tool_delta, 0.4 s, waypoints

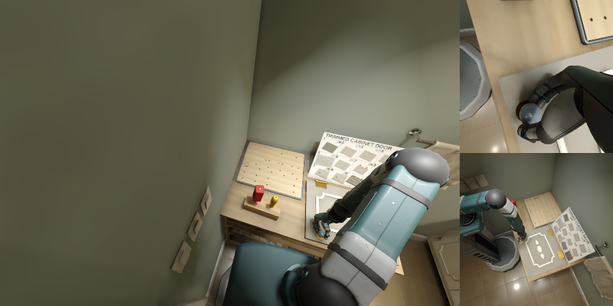R 456 913 224, 15 80 -58, -20 60 77, 36, tips 15 21 125, 24 72 125, 6 72 125. Base. Camera 967, 0 78 62, 100 0 0

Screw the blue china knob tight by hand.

R503498501500436415501t500500500i500501500m500501500 B500500500
